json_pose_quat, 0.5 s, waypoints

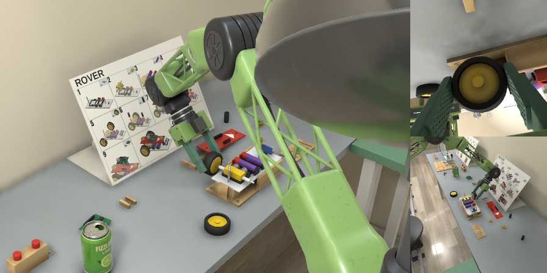R 888 18 851, -57 -36 -74, 53 -85 0, 63. Base. Camera -384 533 1794, 79 -31 -53, -34 -94 4
{"arm": {"position": [0.888, 0.018, 0.851], "rotation": [0.099, 0.896, 0.260, -0.346], "gripper": 0.063}, "base": [0.000, 0.000, 0.000]}

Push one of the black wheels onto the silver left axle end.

{"arm": {"position": [0.885, 0.016, 0.851], "gripper": 0.053}}
